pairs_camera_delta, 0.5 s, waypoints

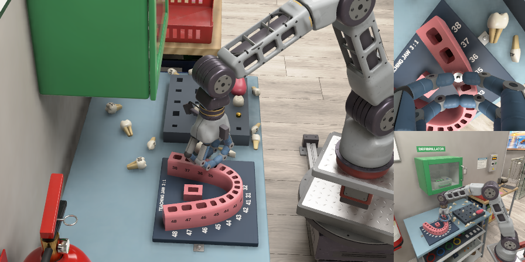R 29 78 1613, -3 80 60, 72 -40 57, 10, tips 18 -14 130, 18 12 130, -18 6 128, -18 -6 128. Base. Camera 1100, 3 -80 -60

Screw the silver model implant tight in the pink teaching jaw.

position x=+1 y=+2 z=+0 rotation rx=-0.1 ry=-0.1 rz=-0.5 grip=+1 thumb thumb_x=+0 thumb_y=-1 thumb_z=+0 index index_x=+0 index_y=+1 index_z=+0 middle middle_x=+0 middle_y=+1 middle_z=+0 ring ring_x=+0 ring_y=-1 ring_z=+0 | base forward=+0 left=+0 turn_left=+0.0
